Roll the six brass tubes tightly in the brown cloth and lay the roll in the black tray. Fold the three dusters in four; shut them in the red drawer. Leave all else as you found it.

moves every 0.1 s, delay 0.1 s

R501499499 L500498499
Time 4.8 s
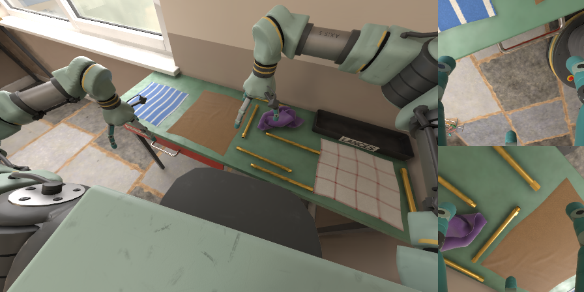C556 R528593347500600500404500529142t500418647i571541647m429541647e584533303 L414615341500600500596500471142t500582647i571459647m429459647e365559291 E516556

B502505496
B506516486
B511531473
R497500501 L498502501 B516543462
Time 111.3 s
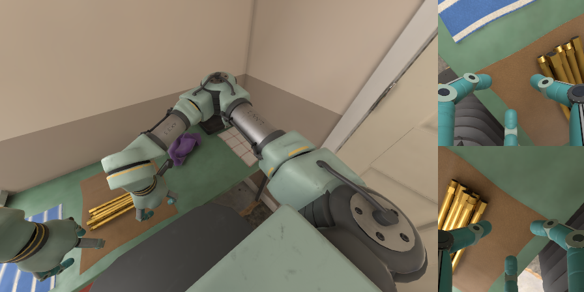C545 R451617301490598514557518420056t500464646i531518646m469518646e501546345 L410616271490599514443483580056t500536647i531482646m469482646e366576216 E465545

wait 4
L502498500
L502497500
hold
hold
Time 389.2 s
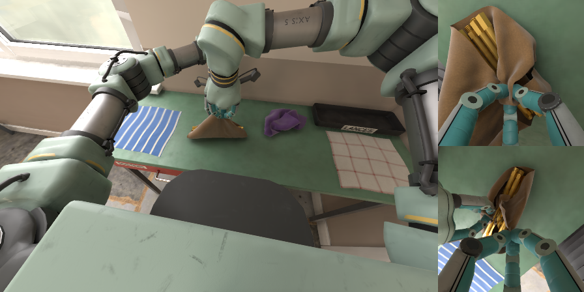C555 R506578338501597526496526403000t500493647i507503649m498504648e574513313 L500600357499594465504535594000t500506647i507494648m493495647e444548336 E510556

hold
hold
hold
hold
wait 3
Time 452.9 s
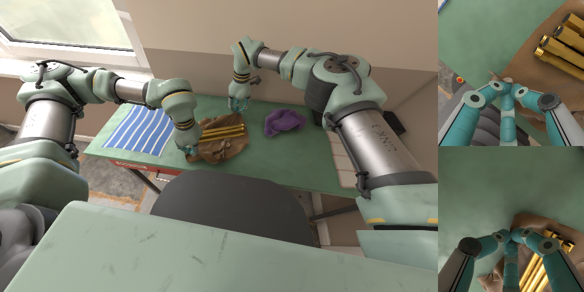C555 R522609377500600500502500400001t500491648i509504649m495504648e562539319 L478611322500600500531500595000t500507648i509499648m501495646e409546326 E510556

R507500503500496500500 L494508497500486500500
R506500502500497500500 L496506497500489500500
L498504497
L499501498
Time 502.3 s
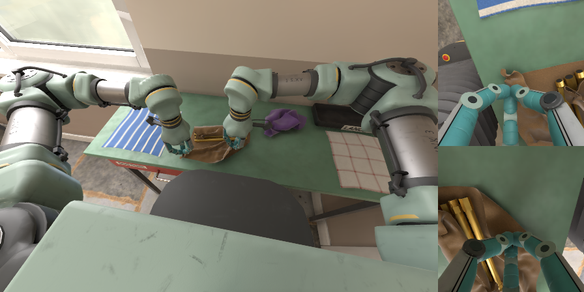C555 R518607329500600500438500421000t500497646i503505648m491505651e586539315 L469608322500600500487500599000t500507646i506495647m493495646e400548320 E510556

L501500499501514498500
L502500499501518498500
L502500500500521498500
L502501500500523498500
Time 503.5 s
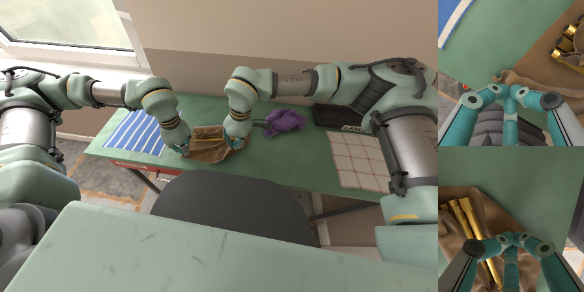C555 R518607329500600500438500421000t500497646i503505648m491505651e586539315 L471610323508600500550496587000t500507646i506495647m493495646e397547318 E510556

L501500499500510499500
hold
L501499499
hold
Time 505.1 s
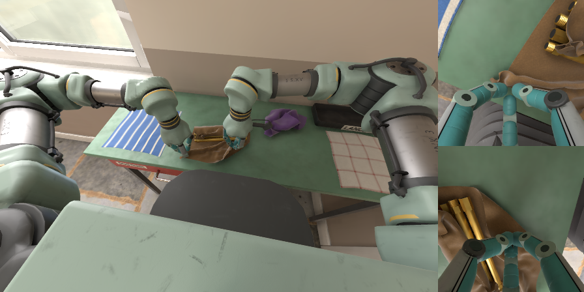C555 R518607329500600500438500421000t500497646i503505648m491505651e586539315 L471610323509600499559496580009t500511646i512491647m491493647e396546318 E510556

Li510495500
Li511494500
Lt500499500i512493501m500501500
Li513493500
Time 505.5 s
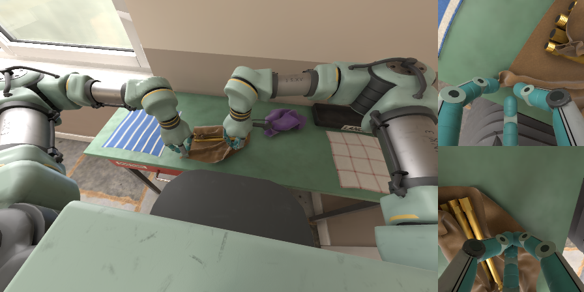C555 R518607329500600500438500421000t500497646i503505648m491505651e586539315 L471610323509600499559496580018t500512646i523486646m490493646e396546318 E510556

Li513493500
Li511494500
hold
Li503498500
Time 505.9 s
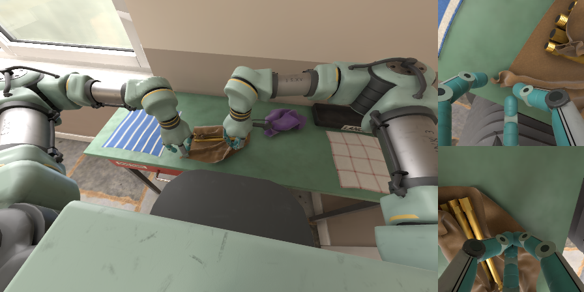C555 R518607329500600500438500421000t500497646i503505648m491505651e586539315 L471610323509600499559496580028t500511646i537478647m490494646e396546318 E510556

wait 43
L500501499
L500503499
L500507499
L500509499
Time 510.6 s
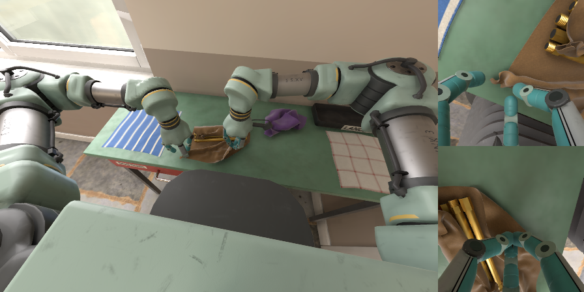C555 R518607329500600500438500421000t500497646i503505648m491505651e586539315 L471611323509600499559496580029t500511646i539477647m490494646e396547318 E510556

L500511499
L500512499
L500510499
L501508499
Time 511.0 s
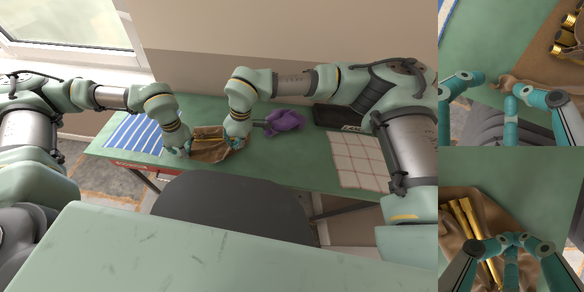C555 R518607329500600500438500421000t500497646i503505648m491505651e586539315 L471614323509600499559496580029t500511646i539477647m490494646e396549318 E510556

L501504499
hold
hold
Li501500500
hold
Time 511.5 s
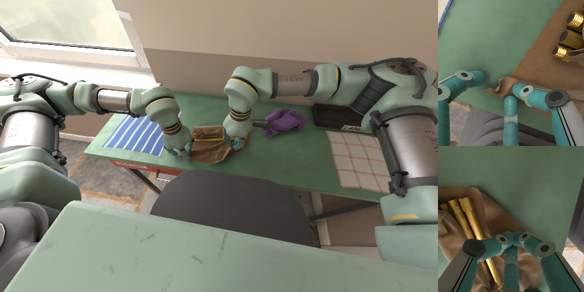C555 R518607329500600500438500421000t500497646i503505648m491505651e586539315 L471617323509600499559496580029t500511646i539478646m490494646e396550318 E510556

Li501500501
Li502500501
Li500501501
Li490506502
Li492504503
Li493504503
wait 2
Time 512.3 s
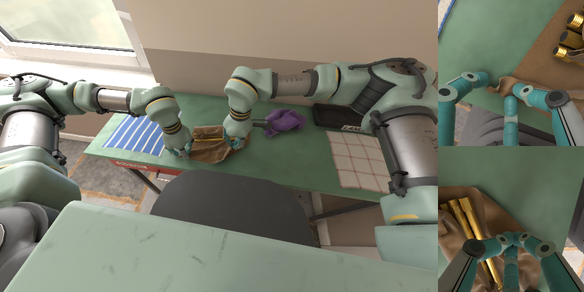C555 R518607329500600500438500421000t500497646i503505648m491505651e586539315 L470616323508600499559496581026t500511646i534480649m490494646e396550318 E510556

hold
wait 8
Lt500499500i491505497m501500500
Lt500496500i488507497m504502500
Lt500496500
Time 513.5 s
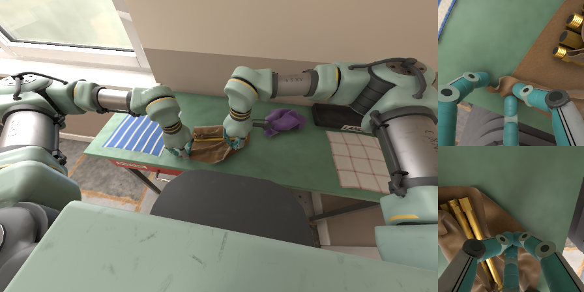C555 R518607329500600500438500421000t500497646i503505648m491505651e586539316 L470616323508600499559496581025t500511646i533481649m490494646e397549318 E510556

Lt500495500i493504499m504502500
Lt500495500i495503500m504502500
Lt500495500i495503500m504503500
Lt500494500i495503500m505504500
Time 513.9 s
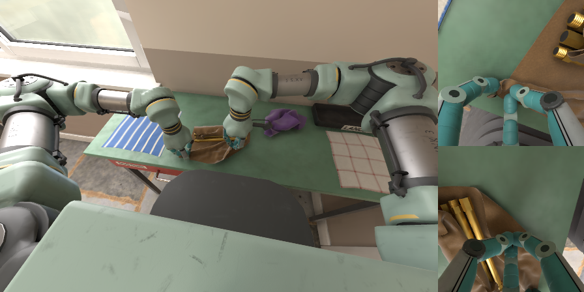C555 R518607329500600500438500421000t500497646i503505648m491505651e586539315 L471617323509600499559496580010t500507647i521488647m493495647e396550318 E510556

Lt500494499i495503500m506505499
Li495503500
Li495503500
Li495503500m506505497
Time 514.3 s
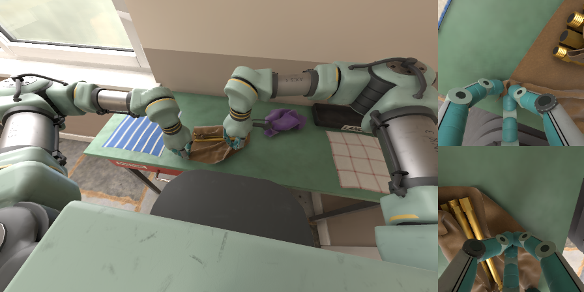C555 R518607329500600500438500421000t500497646i503505648m491505651e586539315 L471617323509600499559496580005t500505649i516491647m494495649e396550318 E510556

Li495503500
Li494503499
Li494503499
Li493504499
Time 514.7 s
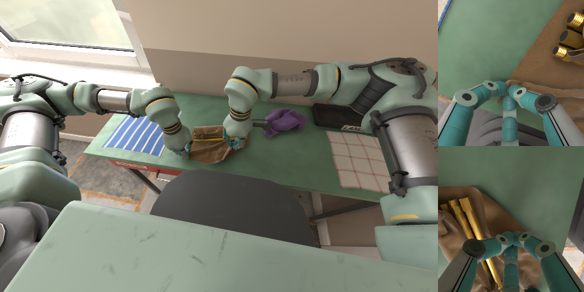C555 R518607329500600500438500421000t500497646i503505648m491505651e586539315 L471617323509600499559496580001t500505649i512493648m495495650e396550318 E510556

hold
Lt500488494i489506493m514510491
Lt500477486i475514482m528518478
Lt500467476i465520467m539524462
Lt500466474i463522464m540525458
Li463522465m539525459
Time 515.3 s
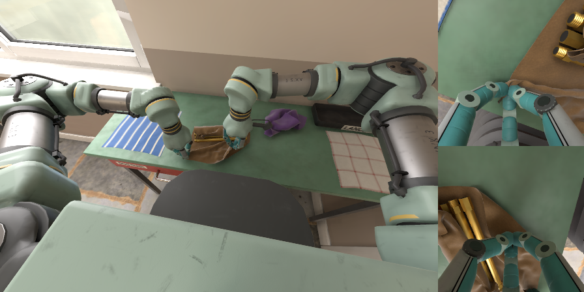C555 R518607329500600500438500421000t500497646i503505648m491505651e586539315 L471617323509600499559496580000t500504648i510494648m496495649e396550318 E510556

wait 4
R505496498500497501500 L502494498500496502500
R509493497500494501500 L504488497501492503500
R514490496500491500500 L505483496501488505500
R515489495500490500500 L506481496501486505500
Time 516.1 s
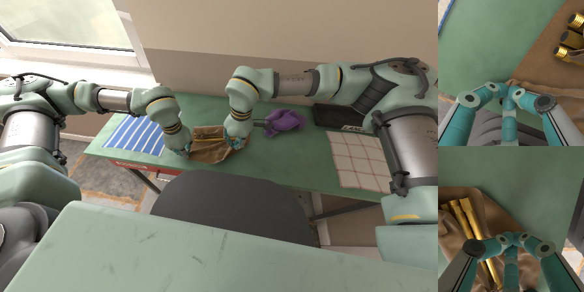C555 R519607329500600500440500420000t500497646i503505648m491505651e587538315 L471616323508600499557497582000t500503648i509494647m496495649e397550318 E510556

R516489495500489500500 L506481496500486506500
R515489496500489500500 L506481496500487505500
R514489498500489500500 L505482500500490504500
R512487501500490500500 L505482505
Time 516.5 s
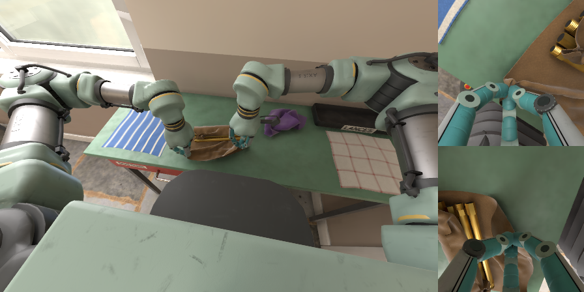C555 R523603328500600500450500414000t500497646i503506648m491505651e591535313 L472610322502600500544499590000t500503648i509494647m496495649e401546322 E510556

R511486503500490500500 L505483509
R510486505500489500500 L505483510
R510486505500489500500 L505483510
R510486506500490500500 L504484511
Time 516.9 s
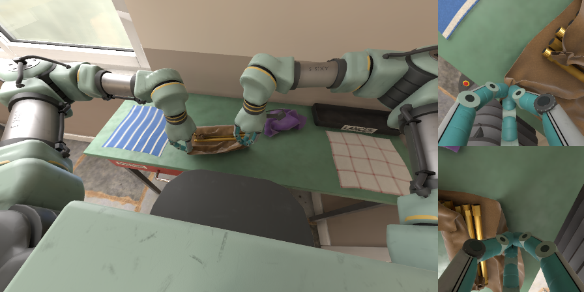C555 R527600328500600500460500408000t500497646i503506648m491505651e594532311 L474605324500600500540500592000t500503648i509494647m496495649e404543323 E510556

R508487507500491500500 L504486512
R506487510500493500500 L502489513
R503487512501494500500i464474460m543475457 L502491514
R503487513501494500500 L501491515
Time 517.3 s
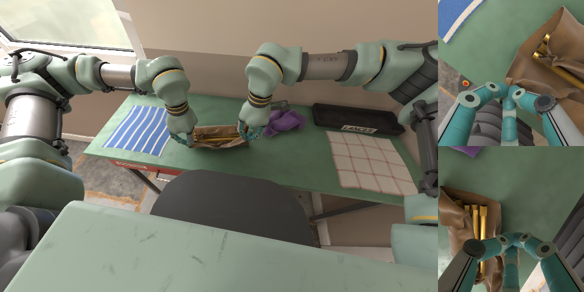C555 R529596331500600499469499405000t500497646i503507648m491505651e596528310 L475601328500600500540500592000t500503648i509494647m496495649e405540324 E510556

R502487513500494500500 L501492514
R503487513500495500500 L501492514
L501494510
R501494505
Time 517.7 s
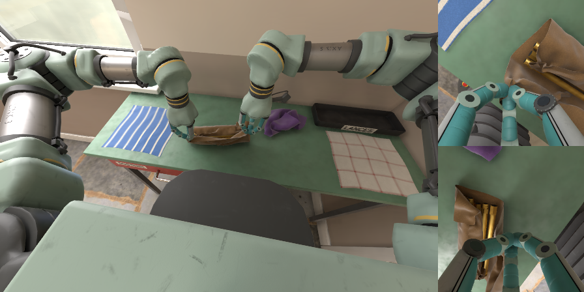C555 R530592335500600500475500403000t500498646i503507648m491505651e595525310 L475599333500600500540500592000t500503648i509494647m496495649e405538324 E510556

hold
hold
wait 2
R500497500 L501497500
R500496502 L501495501
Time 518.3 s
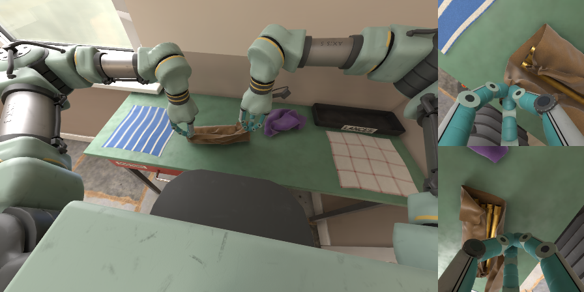C555 R530591337500600500477500403000t500498646i502507648m491505651e594524310 L475598334500600500540500592000t500503648i509494647m496495649e406538324 E510556

R499494504 L502494503
R499493505 L502493503
R498493505 L502493503
R499493505 L502493503
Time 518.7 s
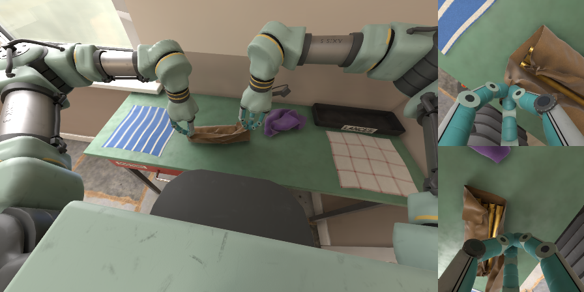C555 R530590338500600500476500403000t500498646i502507648m491505651e594524310 L475597335500600500540500592000t500503648i509494647m496495649e406537324 E510556

R498493504 L502493503
R499493504 L503493504
R498493504 L503493504
R499493505 L502493504
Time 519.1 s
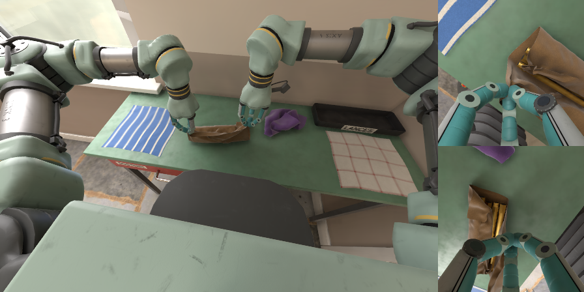C555 R529588340500600500476500403000t500498646i502507648m491505651e592523310 L476595337500600500540500592000t500503648i509494647m496495649e407536324 E510556

R499493505 L502493503
R499493504 L502493503
R499494503
L501496501
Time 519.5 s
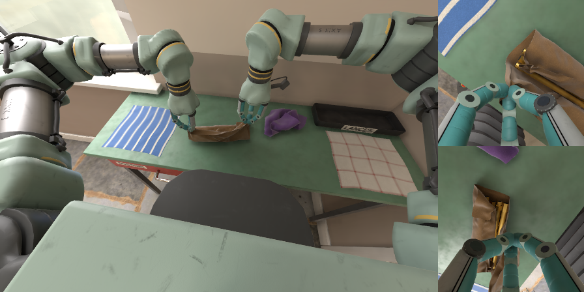C555 R528586342500600500476500403000t500498646i502507648m491505651e591521310 L476593338500600500540500592000t500503648i509494647m496495649e407535324 E510556

hold
L500498499
hold
hold
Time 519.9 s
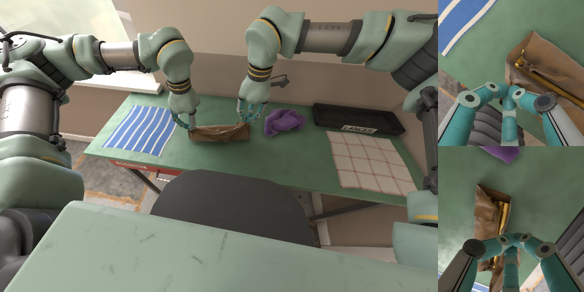C555 R528585342500600500477500403000t500498646i502507648m491505651e591521311 L476593339500600500540500592000t500503648i509494647m496495649e408534325 E510556

R500497503 L500497503
R500496509 L500495508
R499494513 L500493513
R499494516 L500493514
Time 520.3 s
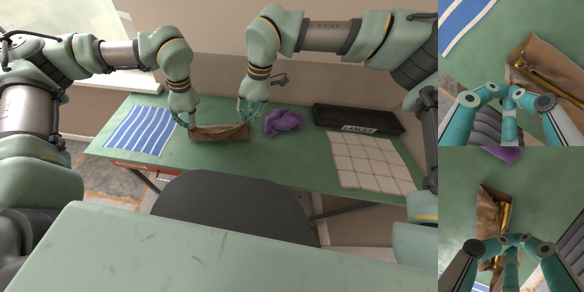C555 R528585344500600500476500403000t500498646i502507648m491505651e590521311 L476592340500600500540500592000t500503648i509494647m496495649e408534325 E510556

R499494516 L501492514
R500494515 L501493514
R500497515 L501495514
R500499514 L500498513
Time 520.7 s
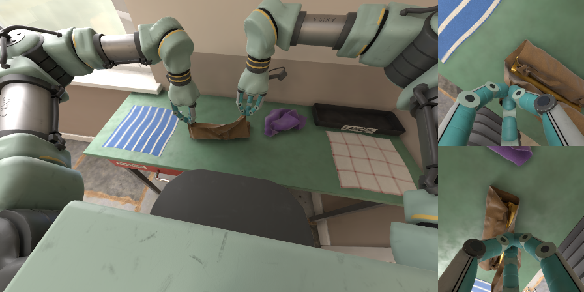C555 R528583349500600499476500403000t500498646i502507648m491505651e587520311 L476590345500600500540500592000t500503648i509494647m496495649e409532325 E510556

R499502514 L500500512
R500502514 L500501511
R499502514501499500500 L500502511
R500502514 L500502511
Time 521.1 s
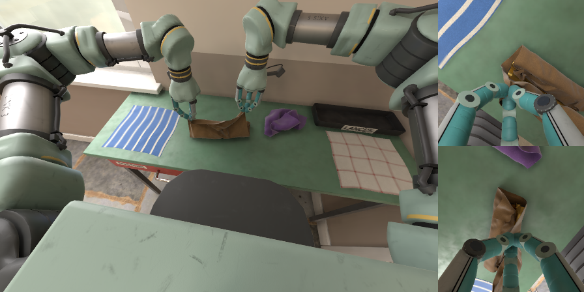C555 R527584354500600499476499403000t500498646i502507648m491505651e584520313 L476590349500600500540500592000t500503648i509494647m496495649e410532325 E510556

R500503513 L499502511
R500504512 L500503510
R500505510 L500504509
R500505510 L500504508
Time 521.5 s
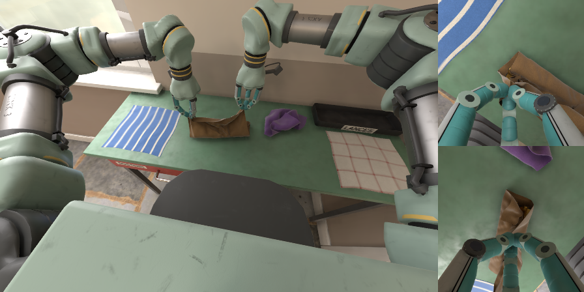C555 R527586359500600500477500403000t500498646i502507648m491505651e582522314 L476592353500600500540500592000t500503648i509494647m496495649e410533326 E510556

R500506510 L500504508
R500505510 L500503508
R500505510 L500504508
R500505509 L500503507
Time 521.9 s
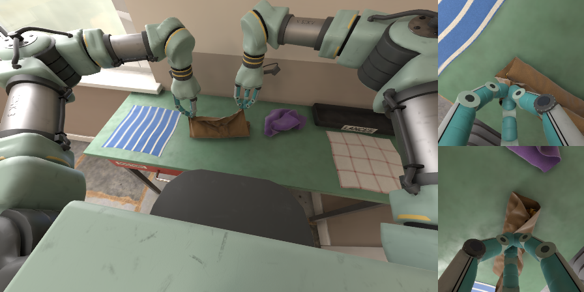C555 R527588362500600500477500403000t500498646i502507648m491505651e579523315 L475593356500600500540500592000t500503648i509494647m496495649e411534326 E510556

R500503507 L500502505
hold
hold
hold
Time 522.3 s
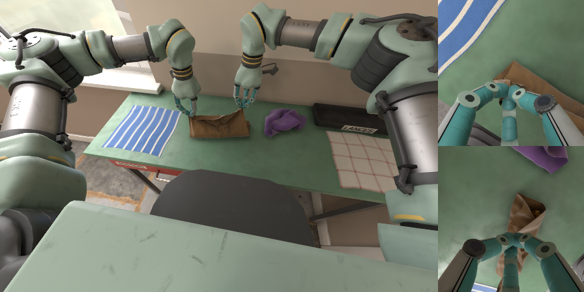C555 R526589364500600500477500403000t500498646i502507648m491505651e577524315 L475594357500600500540500592000t500503648i509494647m496495649e412534327 E510556

hold
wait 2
R501502503499499500500 L501501503500498500500
R500504508499497500500 L501503507499497500500
R500507513498496500500 L500505511498495500500
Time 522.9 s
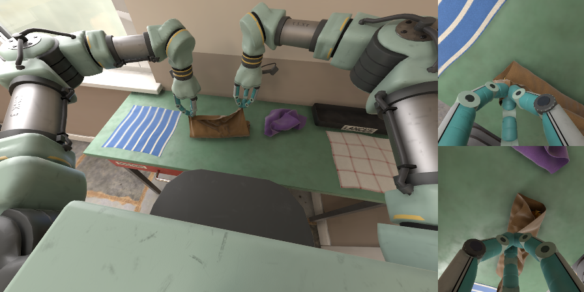C555 R526589365500600500478500403000t500498646i502507648m491505651e577525315 L475595358500600500539500592000t500503648i509494647m496495649e412534327 E510556

R500508515498495500500 L500506512498495500500
R501508515498495500500 L499506513498495500500
R500508515498495500500 L500506513498495500500
R500511514498496500500 L500507512498496500500
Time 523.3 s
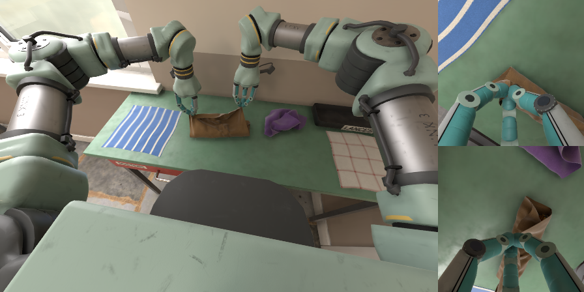C555 R526592370500600497483497402000t500498646i502507648m490505651e572527317 L475597362501600497534502594000t500503648i509494647m496495649e414536328 E510556

R500514512498497500500 L500510510497498500500
R500518511497499500500t500528479 L500512509496499500500
R500517511 L500514509496500500500
R500518510497500500500 L500513508496500500500
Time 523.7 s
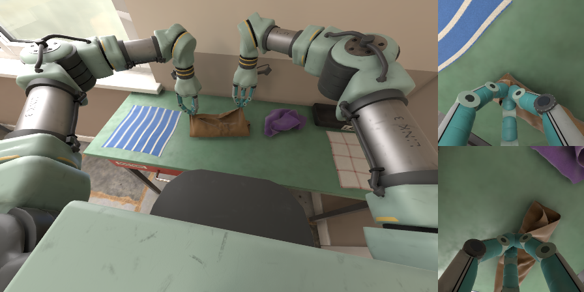C555 R526597374501600494486494401000t500498645i502507648m490505651e565531318 L475601366501600494531506595000t500503648i509494647m496495649e416538329 E510556

R501518508497500500500 L500513507496500500500
R501517506497500500500 L500513505496500500500
R500517504 L500513504495500500500
R500516501499500500500 L501512501496500500500
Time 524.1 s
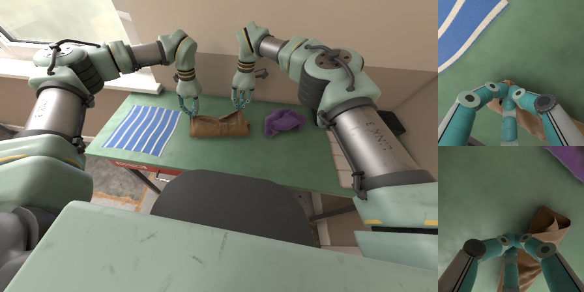C555 R526603378501600490486491401000t500498645i502507648m490505651e557537319 L474605368501599489532510594000t500503648i509494647m496495649e419540330 E510556

R501516497 L501511499496500500500
R501515495 L501511497497500500500
R501515493 L501511496497500500500
R501513493 L501509495
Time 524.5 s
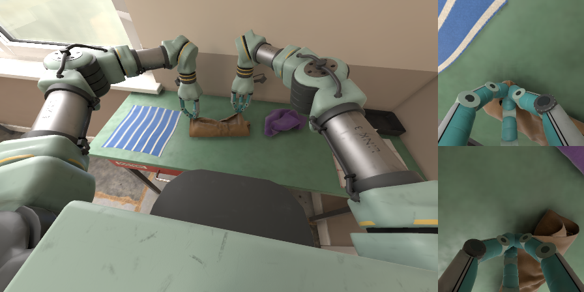C555 R526608378501599490486490402000t500498645i502507648m490505651e554541319 L475609368501599484532515594000t500503648i509494647m496495649e421542331 E510556

R501510493500500500500 L501507495
R502507493 L501505494
R502507493 L500504494
R502507493 L500504494
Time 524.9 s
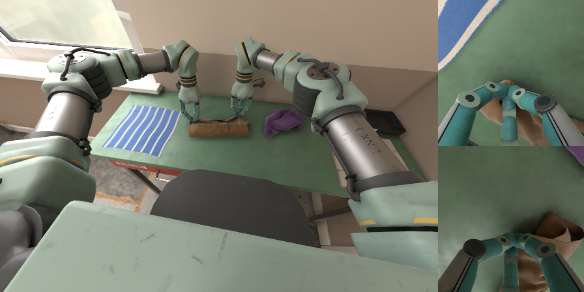C555 R526612376501599490486490402000t500498645i502507648m490505651e556543319 L475612367501599483532516593000t500503648i509494647m496495649e421544331 E510556

R501507494 L500504495
R501504495 L501503496
hold
hold
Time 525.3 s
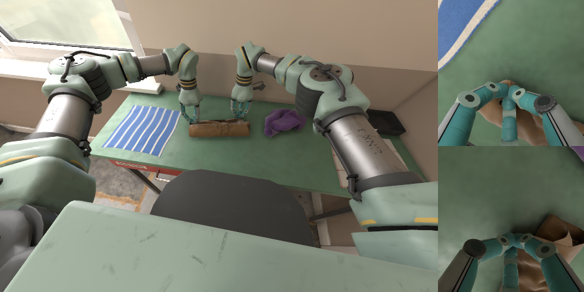C555 R526614375501599490486490402000t500498645i502507648m490505651e558544319 L475614365501599483532516593000t500503648i509494647m496495649e420545331 E510556

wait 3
R501498497
hold
hold
R501499497
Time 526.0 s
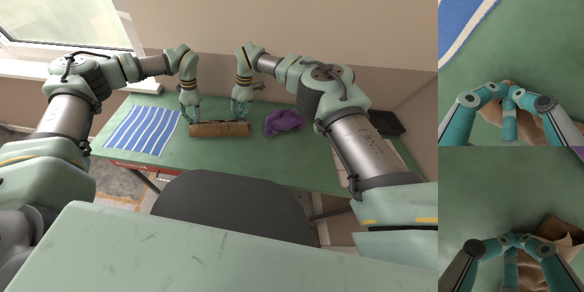C555 R526614375501599490486490402000t500498645i502507648m490505651e559544319 L475614365501599483532516593000t500503648i509494647m496495649e420546331 E510556

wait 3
L500498500t500472479i468519471m535523465
L500498501t500491491i484510487m516512484
L500498502t500517499i506497497m490497496
L500498503t500522499i514492500m481491498
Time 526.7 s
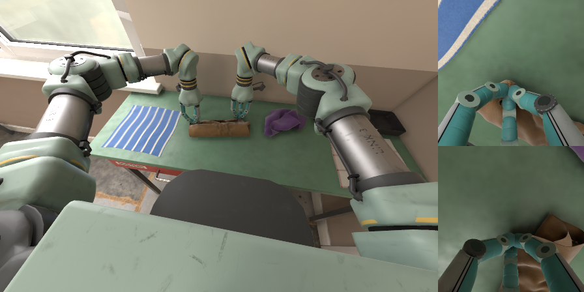C555 R526614375501599490486490402000t500498645i502507648m490505651e559544319 L475614366501599483532516594000t500504648i509494647m496495649e420546331 E510556

L501498503t500523500i516490501m478489499
L501498503t500514500i513493502m484491501
L501498502t500505500i505497501m494497501
L500497503
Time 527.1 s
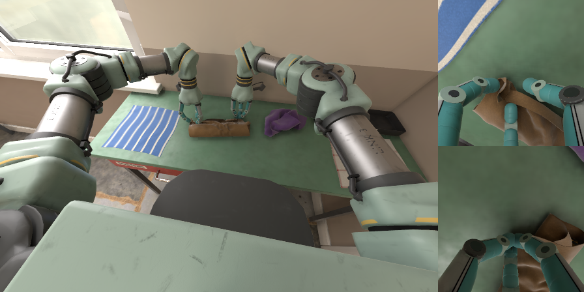C555 R526614375501599490486490402000t500498645i502507648m490505651e559544319 L475614367501599483532516593038t500527646i523487646m477487646e421545331 E510556

L500493505t500499500i499500500
L501488508500499500500
L504483509502497500500t500499500
L508480508503494501500
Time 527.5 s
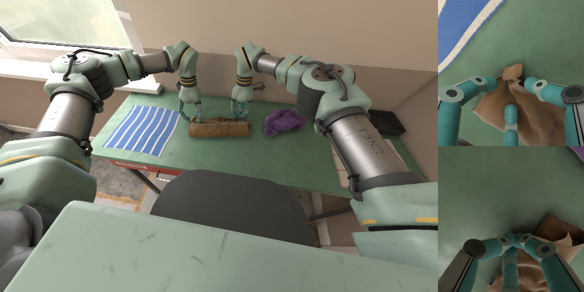C555 R526614375501599490486490402000t500498645i502507648m490505651e559544319 L474612369501599483532516594039t500528646i524486647m476486647e422545331 E510556

L512481505505490501500
L515483502506487502500
L516486499507485502500
L517488498508485502500
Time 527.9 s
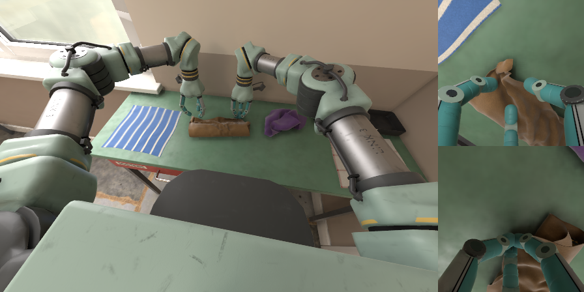C555 R526614375501599490486490402000t500498645i502507648m490505651e559544319 L477607371502599487523512596039t500527646i524486647m476486647e424542332 E510556

L518488497508485502500
L518488497508485502500
L516489497506487501500
L512491498505490501500
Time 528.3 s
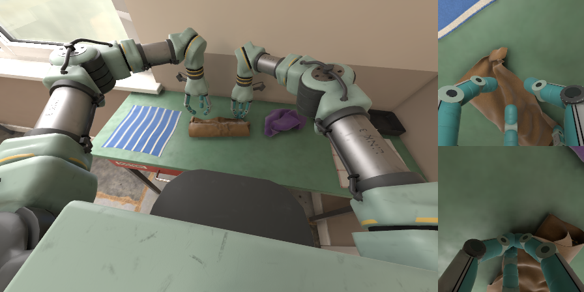C555 R526614375501599490486490402000t500498645i502507648m490505651e559544319 L482604371501600496507504600039t500527646i524486647m476486647e425540332 E510556

L508494498503494500500
L504496499
hold
hold
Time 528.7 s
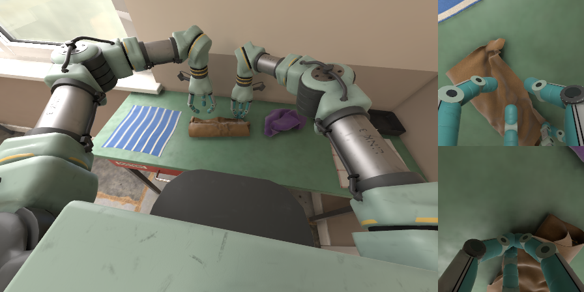C555 R526614375501599490486490402000t500498645i502507648m490505651e559544319 L485602371500600500498500600039t500527646i524486647m476486647e426540333 E510556

R501498498t500526480i465475462m543476458 L496496498t500504500i504498500m496498500
R501497498t500509492i481484480m527485476 L490493496500501501500t500513500i511494500m489493500
R501496499t500476503i513503498m495503495 L482489494500502500500t500521500i518490500m482489500
R501496499t500449503i541520500m466520497 L476487493500503500500t500525500i522487500m478487500
R501496499t500441502i551526500m457528497 L473486492500503498500t500521500i519489500m481489500
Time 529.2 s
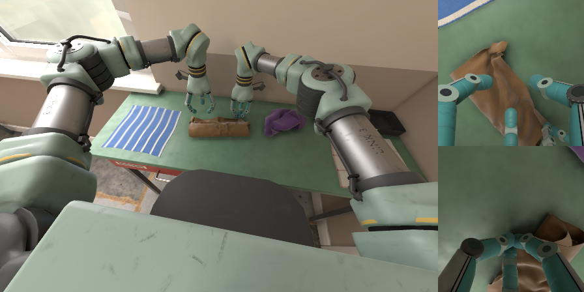C555 R526614375501599490486490402000t500496644i502507646m489504649e559544319 L483600371500600500498500600060t500539647i532481647m468481647e424539332 E510556

R501496498i545523499m459525498 L473487491500503496500
R501494498t500483497i523510497m479513497 L474488490500503494500
R501491497i508503499m493504499 L476491489499503493500
R500486496501499500500t500501500i501500500 L477493488499503491500
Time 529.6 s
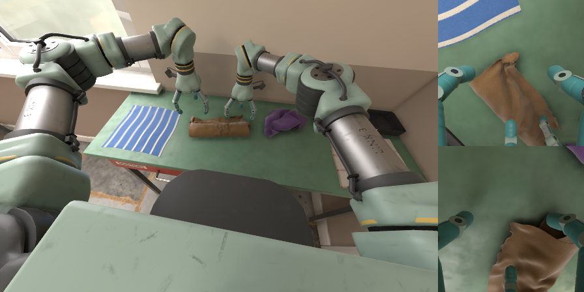C555 R526613375501599490486490402105t500439646i552530646m448530646e558543319 L475597368504600500502500600101t500559647i551471647m449471647e415537328 E510556

R499481495502498500500 L479495487499503489500
R498479494 L479497487499503488500
R496479493502498500500 L480497486499503487500
R495481491502498501500 L480498486498502487500
